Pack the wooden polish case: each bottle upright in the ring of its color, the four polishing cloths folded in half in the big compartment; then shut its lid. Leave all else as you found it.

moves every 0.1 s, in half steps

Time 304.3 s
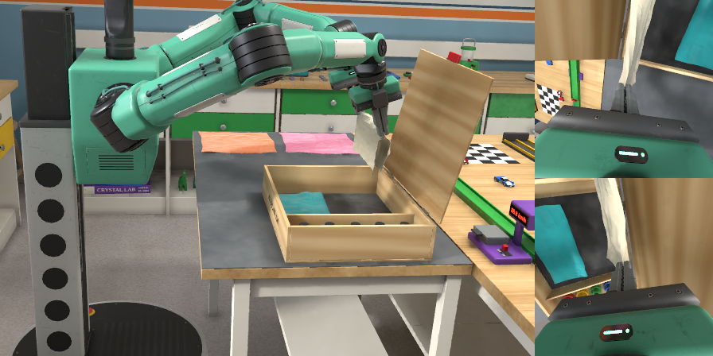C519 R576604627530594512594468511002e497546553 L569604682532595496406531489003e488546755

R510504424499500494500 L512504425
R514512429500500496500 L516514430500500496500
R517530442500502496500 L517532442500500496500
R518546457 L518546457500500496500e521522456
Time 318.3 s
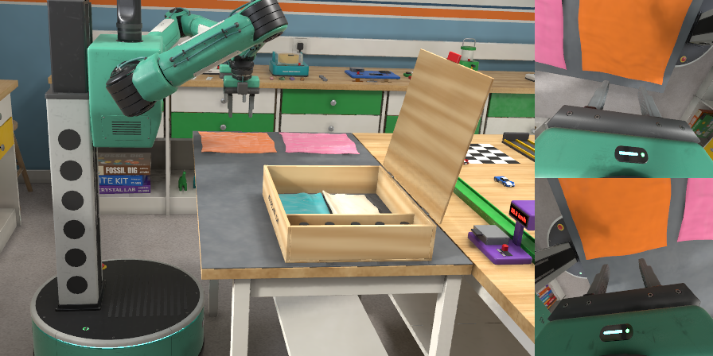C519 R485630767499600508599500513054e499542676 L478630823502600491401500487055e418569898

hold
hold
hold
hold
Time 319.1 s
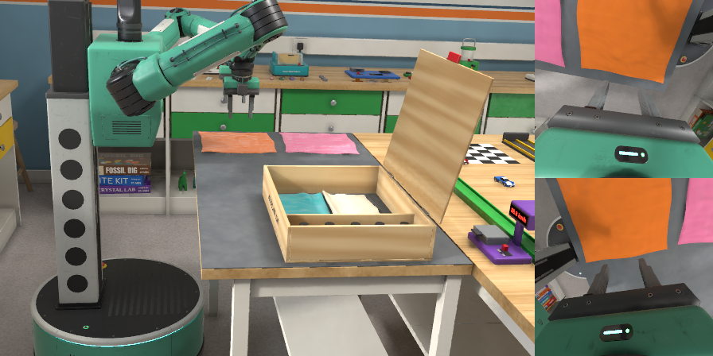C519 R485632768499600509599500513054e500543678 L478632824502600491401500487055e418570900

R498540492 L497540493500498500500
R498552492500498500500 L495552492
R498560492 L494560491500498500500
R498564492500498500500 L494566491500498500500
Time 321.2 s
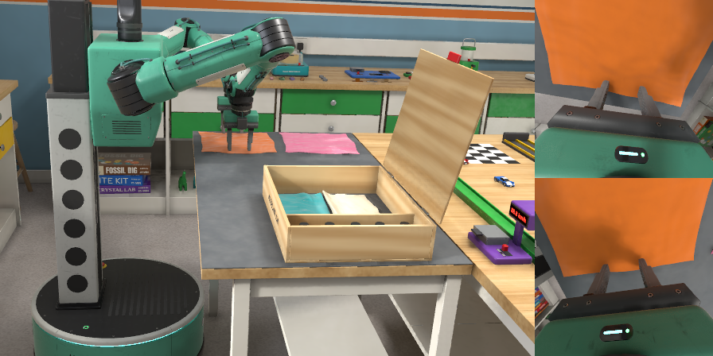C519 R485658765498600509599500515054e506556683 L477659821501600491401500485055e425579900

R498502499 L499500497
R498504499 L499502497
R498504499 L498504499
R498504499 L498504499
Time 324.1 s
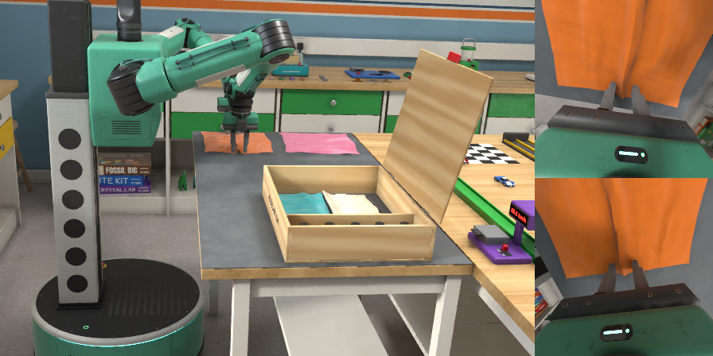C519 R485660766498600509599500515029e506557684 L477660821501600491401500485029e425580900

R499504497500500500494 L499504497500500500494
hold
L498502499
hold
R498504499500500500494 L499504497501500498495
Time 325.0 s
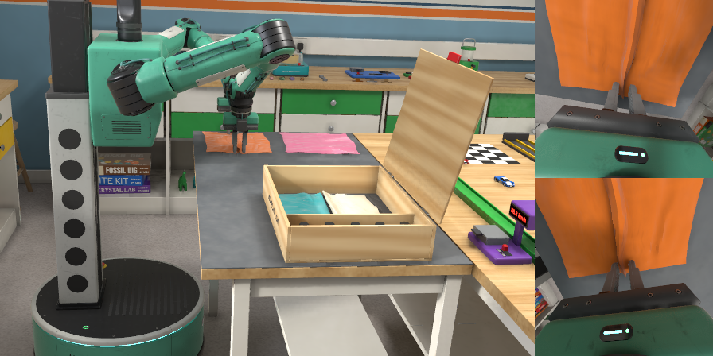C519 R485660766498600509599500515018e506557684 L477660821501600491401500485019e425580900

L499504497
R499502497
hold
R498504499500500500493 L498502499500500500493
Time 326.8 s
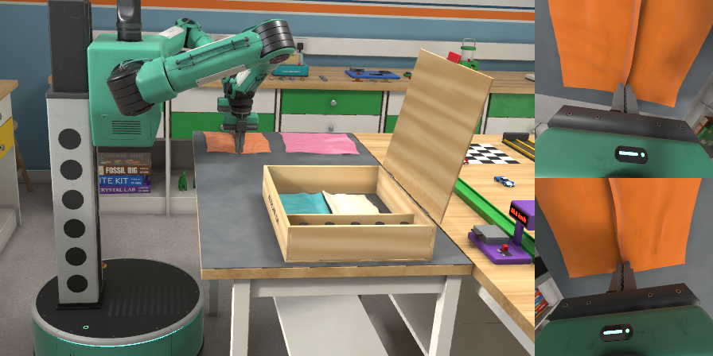C519 R485660766498600508599500515003e506557684 L477660821502600492401500485003e425580900

R498478499 L497482498
R498462499 L499464497
R498448496 L499448497
R498436496 L498434496
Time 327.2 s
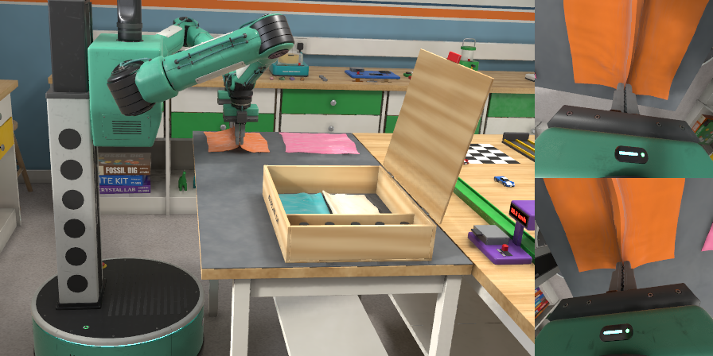C519 R485651766499600509599499515002e505553682 L477652821501600491401500485003e424578900

R498426499 L498424496
R498420499 L499422497e489474498
R498420499e481464478 L499422497e490472496
R498420499e480464480 L498420496e493472496
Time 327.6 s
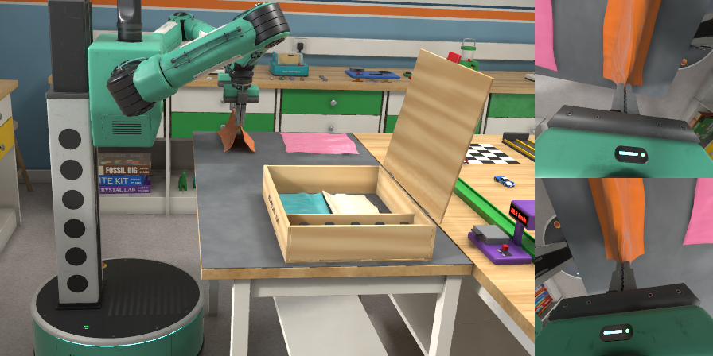C519 R485635766499600509599500515002e501546677 L477635821501600491401500485003e421573900

R498422499 L498420496e495476497
R500424496 L502422494e503474492
R504426490 L505426489e508470491
R512432477 L512432477e522462483
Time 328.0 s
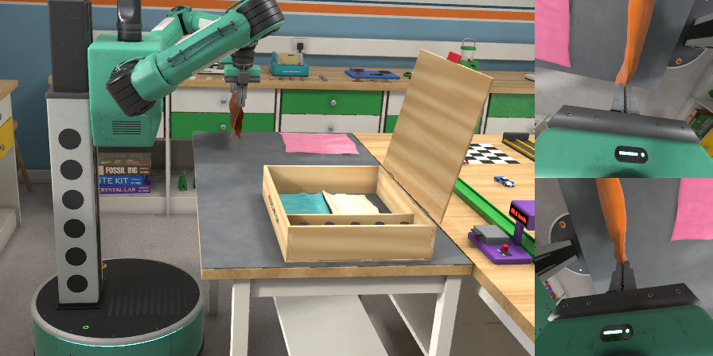C519 R486619765499600509599500515002e497539672 L478619820501600491401500485003e420568899

R521438463 L519438462e537454476
R526448450 L525446452e548452469
R528454444 L530454445e554452463
R527466439 L530466438500502500500e562456458
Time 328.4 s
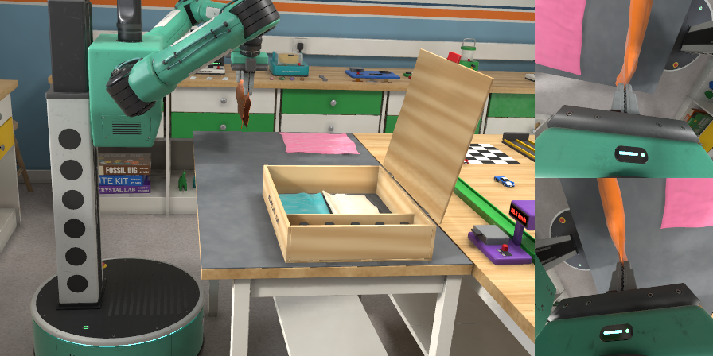C519 R492609755499600509599500515002e494538660 L483609810501600492401500485003e430557892

R525478433 L527478432e564460455
R524490428498502499500 L524488428e562464454
R524496425 L525494426e561466449
R522498424 L524498425e562470447
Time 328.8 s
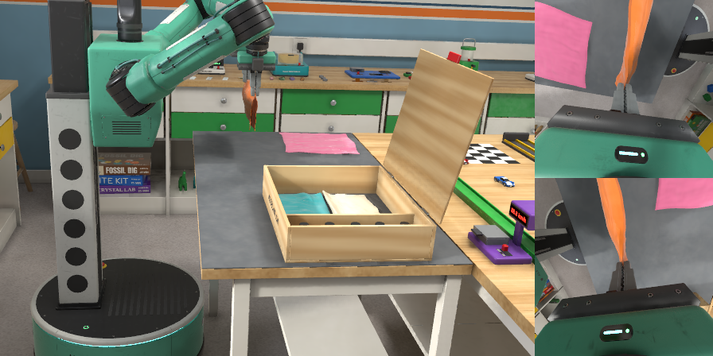C519 R497607740499600509599500514002e490540645 L489607795501600492401500486003e442549882

R522498424 L524500425498502499500e561474444
R522498424500502500500 L524500425e558476442
R522500424 L524498425
R522498424 L524498425
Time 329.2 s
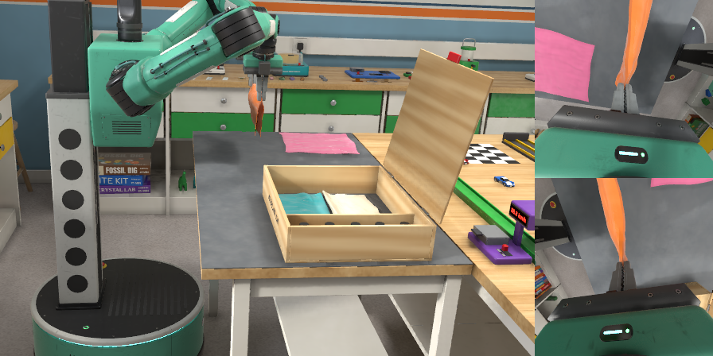C519 R502607724499600509599500514002e485545630 L494607779501600491401500487003e454543870

R522498424498502499500 L524498425500502500500
R522500424e468526442 L524498425
R523500427e466526445 L523498427
R521498426500502500500e467528448 L523500427e541488431
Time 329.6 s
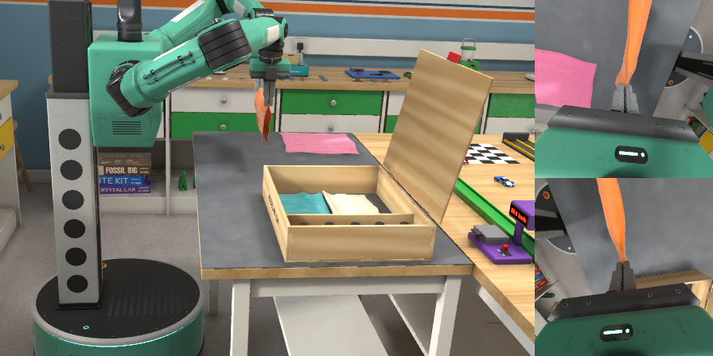C519 R507607708499600509599500513002e478551617 L499607763500600491401499487003e465541856

R521498426e467530451 L524500428499502497500e539490430
R521496426 L525498426e538494429
R521498428 L521498428e537500431
R519498436498502499500 L518498438500502500500e530502438
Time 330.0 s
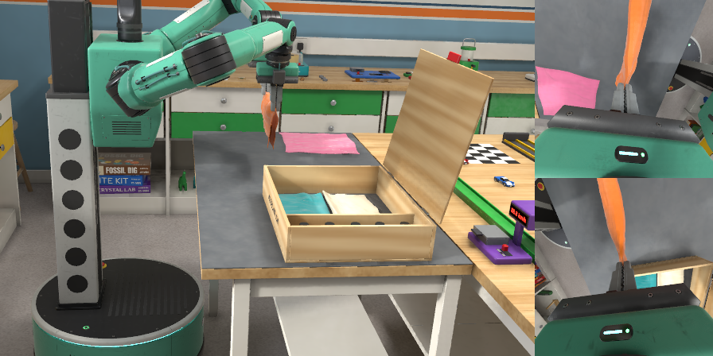C519 R511607692499600510599500512002e470558606 L505607747501600492401500488003e473539841

R516498449 L516498449e523502448
R511498464 L512500463
R506496475 L509498475498500499500
R501498487 L503498488
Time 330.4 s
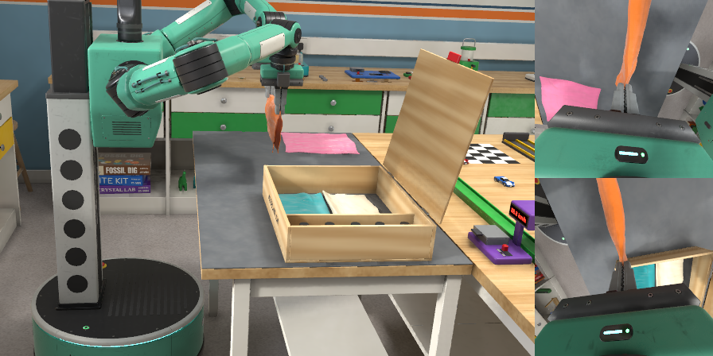C519 R514607685499600509599500511002e465562602 L507607739500600491401500489003e476539832

L499498497
hold
hold
hold
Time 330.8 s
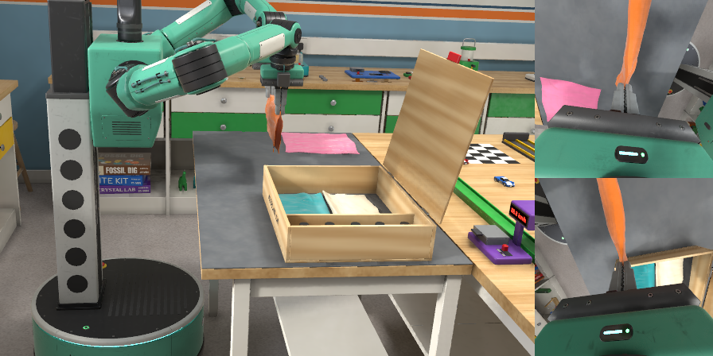C519 R514607684499600509599500511002e465562601 L507607739501600491401500489003e477539831

L498498503
R497496505 L497498505
hold
hold
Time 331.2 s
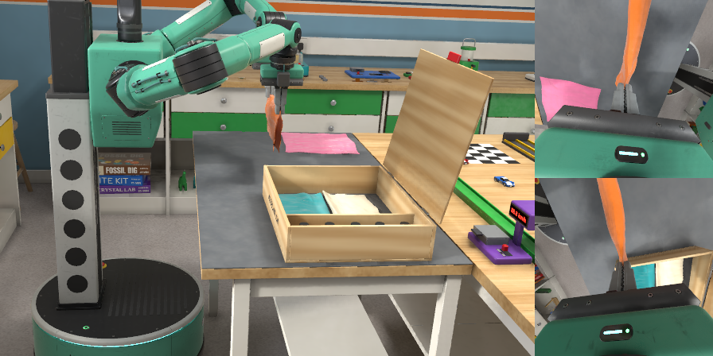C519 R513607685499600509599500511002e465562601 L507607740501600491401500489003e476539832

hold
hold
hold
B500495500
B499485500
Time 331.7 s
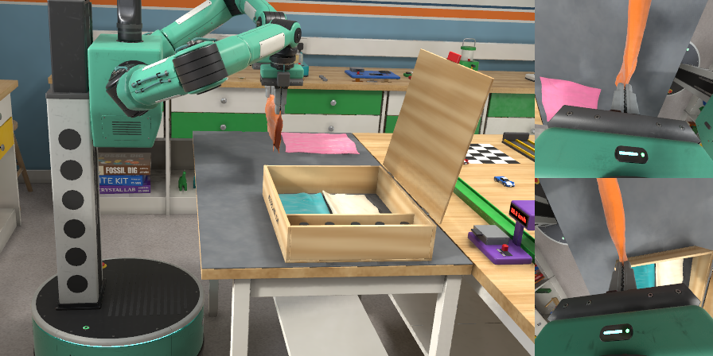C519 R513607685499600509599500511002e465562601 L507607740501600491401500489003e476539831

L498500499 B499473500
B499462500
B499453500
B498445500
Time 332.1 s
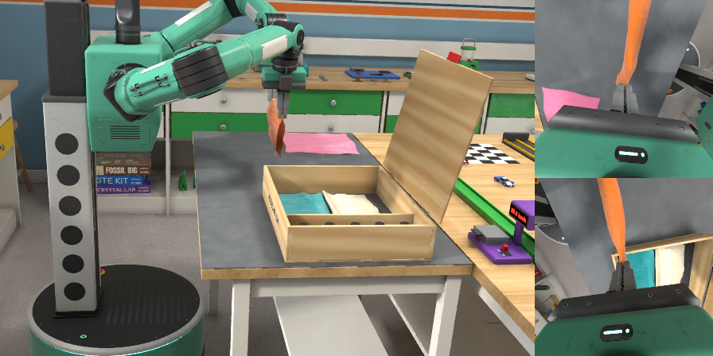C519 R515607670499600509599500511002e467562586 L509607725501600491401500489003e478539817

B497438499
B497434499
B498432499
B498432500
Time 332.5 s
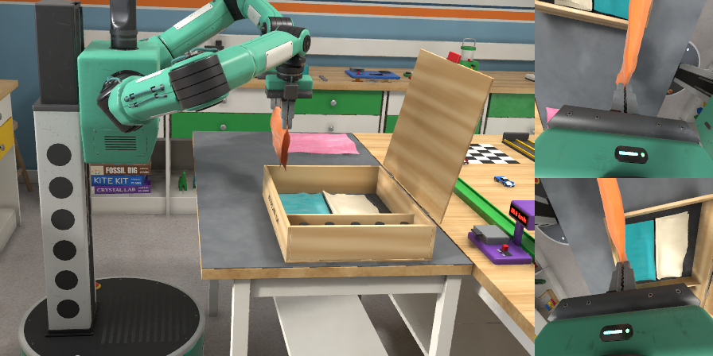C519 R517607642499600509599500511002e469562559 L511607697501600491401500489003e481539789

L500498504 B498433500
B497437500
B498444499
B498452499
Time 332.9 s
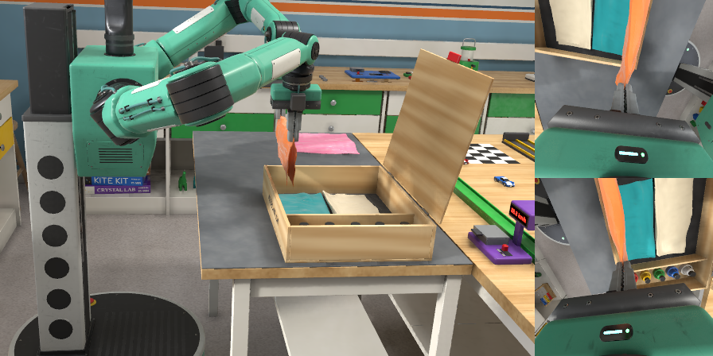C519 R520607615499600509599500511002e471562533 L514607670501600492401500489003e483539763

B499461500
B499471500
B499483500
hold
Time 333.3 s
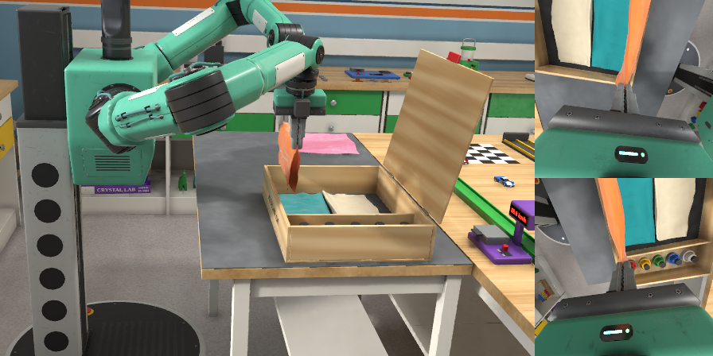C519 R521607602499600509599500511002e473562520 L515607657501600491401500489003e484539751

hold
hold
hold
hold
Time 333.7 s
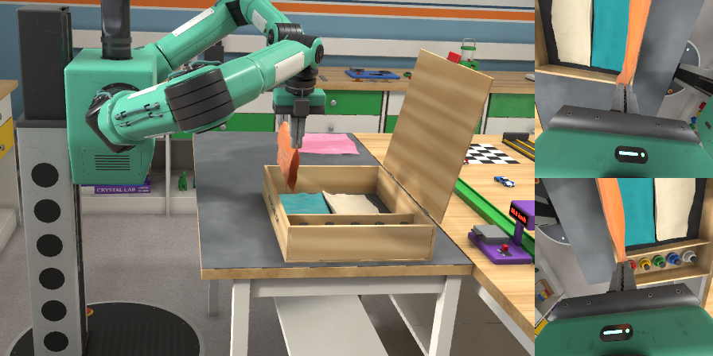C519 R521607603499600509599500511002e472562520 L515607658501600491401500489003e484539750

hold
hold
hold
hold
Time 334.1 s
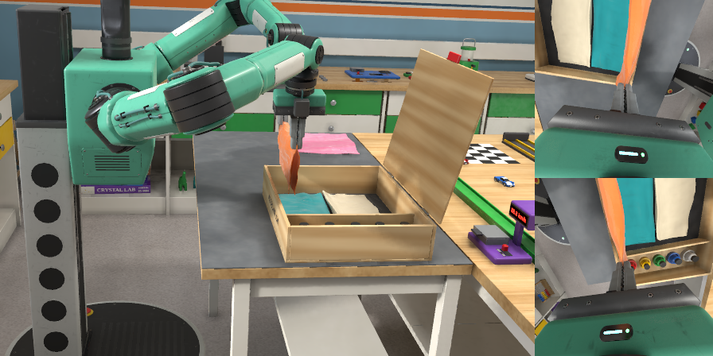C519 R521607603499600509599500511002e472562519 L515607658501600491401500489003e484539750

hold
hold
hold
hold
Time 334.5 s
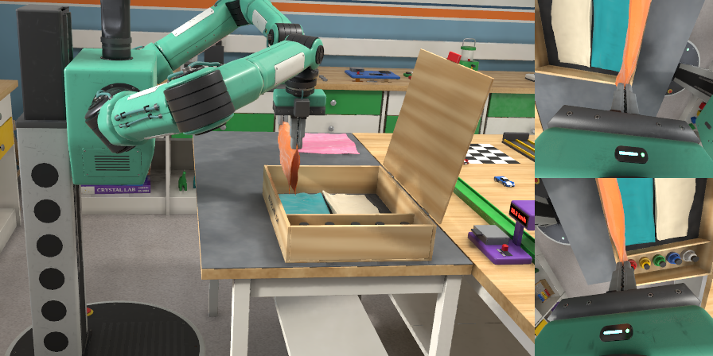C519 R521607603499600509599500511002e472562519 L515607658501600491401500489003e484539750

hold
hold
hold
R498506503 L496506502
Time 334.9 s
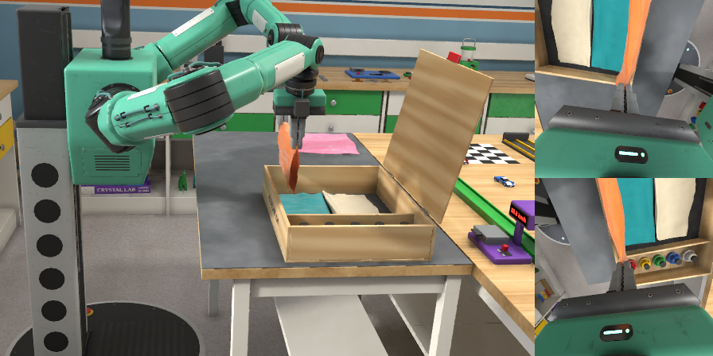C519 R521607603499600509599500511002e472562520 L515607658501600491401500489003e484539750

R498514503 L498516503
R497526505 L497526505
R496534507 L496532507
R495542508499500502500 L495542508
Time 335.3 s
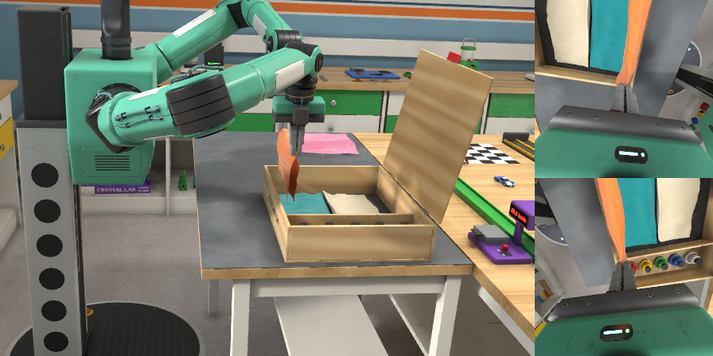C519 R521612603499600509599500511002e473564519 L515612659501600491401500489003e485541751

R493544507498500503500 L492546509499500502500
R491544506498500506500 L491544506500500504500
R489538502499500509500 L489538502499500509500
R487534501498500511500e510502506 L487534501498500511500
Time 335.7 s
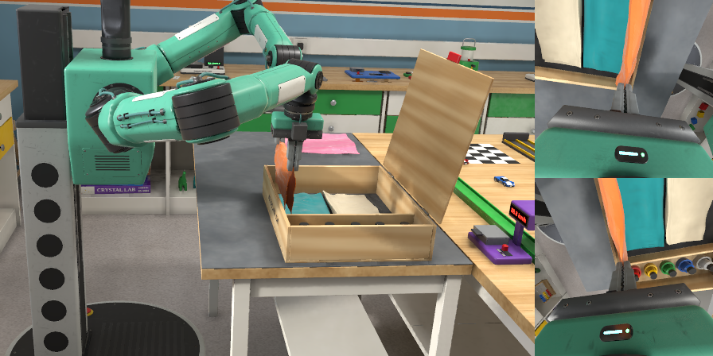C519 R519621604495600508599504511002e475567520 L513621660497600491401496489003e488546752

R490528501498500511500 L492530502498500511500
R501524503499500509500 L501526503499500509500
R510522504499500509500 L510522504499500509500
R519520503499500509500 L517520503499500509500e514524492
